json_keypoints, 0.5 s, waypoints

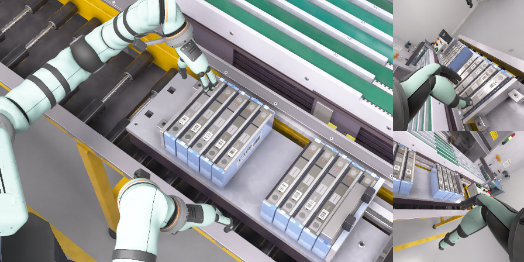R 561 -44 393, 0 0 -100, 100 0 0, 81, tips 13 -10 103, 18 89 104, 3 90 105. L 594 305 367, 0 1 -100, -71 71 1, 47, tips 13 -9 105, 18 -69 106, 3 -69 106. Camera 518 -442 1498, 5 48 -87, 99 -12 -1
{"right": {"points": [561.6, -43.5, 513.3, 511.0, -43.8, 393.4, 611.6, -43.7, 393.2], "thumb": [12.6, -10.3, 103.3], "index": [17.8, 89.0, 104.3], "middle": [3.4, 89.6, 105.3]}, "left": {"points": [594.1, 304.2, 486.8, 570.0, 329.1, 367.1, 617.2, 281.9, 366.4], "thumb": [12.8, -9.4, 104.8], "index": [17.7, -68.6, 105.6], "middle": [3.4, -69.0, 105.6]}}

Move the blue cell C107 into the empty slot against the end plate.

{"done": true}
